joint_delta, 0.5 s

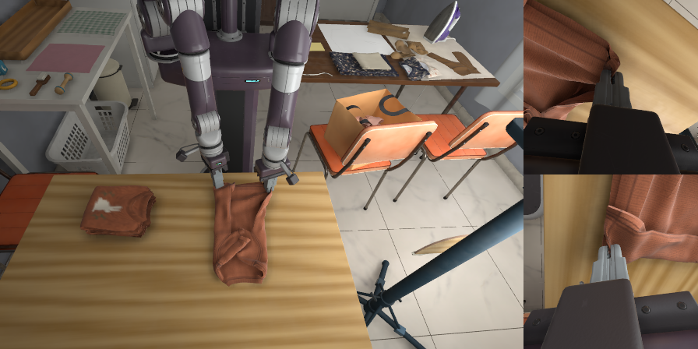R joints -26 19 77 74 0 -4 -90, 371 -41 824, 22 11 -97, 87 42 25, 3. L joints -11 25 68 71 0 16 -149, 391 123 828, 1 0 -100, -34 94 -1, 3. Torso joints 777. Base. Camera 900 8 1528, -62 11 -78, 7 99 8

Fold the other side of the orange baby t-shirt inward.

R496554477509520448499499 L499514504493502490476498 B500500500
